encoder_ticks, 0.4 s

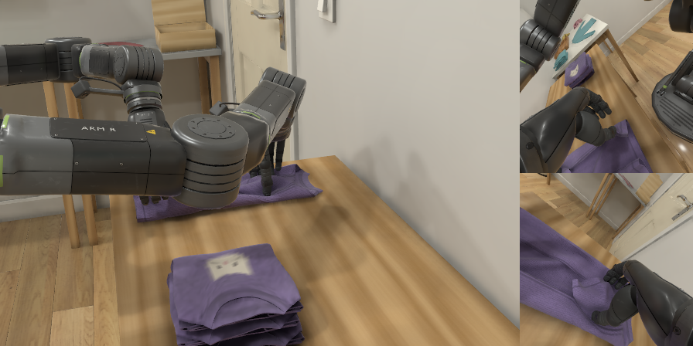R joints 88 10 -79 62 95 -61 -35, 589 63 19, 0 -1 -100, 17 99 -1, 64, tips 16 5 124, 21 84 126, 4 85 125, -12 80 121, -27 81 110. L joints 89 41 -81 120 98 -61 -24, 364 30 58, 0 0 -100, 17 99 0, 24, tips 16 -27 125, 21 -66 125, 4 -67 125, -13 -66 121, -28 -69 110. Torso joints 181. Base. Camera 147 -993 489, 36 86 -37, 91 -40 -5
3045,2167,1153,2758,3131,1353,1655,64,16,5,124,21,84,126,4,85,125,-12,80,121,-27,81,110,3056,2510,1128,3417,3161,1349,1773,24,16,-27,125,21,-66,125,4,-67,125,-13,-66,121,-28,-69,110,181,0,0,2048

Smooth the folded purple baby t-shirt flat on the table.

3044,2167,1153,2758,3131,1353,1654,62,15,6,124,21,84,126,4,84,125,-12,79,121,-27,81,110,3044,2531,1128,3419,3163,1350,1751,25,16,-27,125,21,-66,125,4,-67,125,-13,-66,122,-28,-69,110,181,0,0,2048
